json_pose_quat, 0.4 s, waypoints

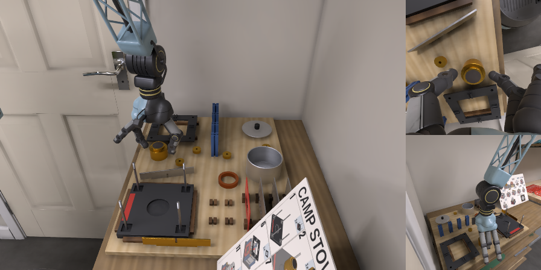R 550 284 57, 0 0 -100, -91 42 0, 70, tips 0 -48 176, 30 125 157, 0 45 178, -30 125 157. Base. Camera 646 -483 634, 5 81 -58, 100 -7 -2
{"arm": {"position": [0.550, 0.284, 0.057], "rotation": [0.000, 0.541, -0.841, 0.002], "gripper": 0.070, "thumb": [0.000, -0.048, 0.176], "index": [0.030, 0.125, 0.157], "middle": [0.000, 0.045, 0.178], "ring": [-0.030, 0.125, 0.157]}, "base": [0.000, 0.000, 0.000]}

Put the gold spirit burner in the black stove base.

{"arm": {"position": [0.551, 0.285, 0.051], "rotation": [-0.001, 0.541, -0.841, 0.003], "gripper": 0.069, "index": [0.030, 0.125, 0.156], "middle": [0.000, 0.044, 0.178], "ring": [-0.030, 0.125, 0.156]}}
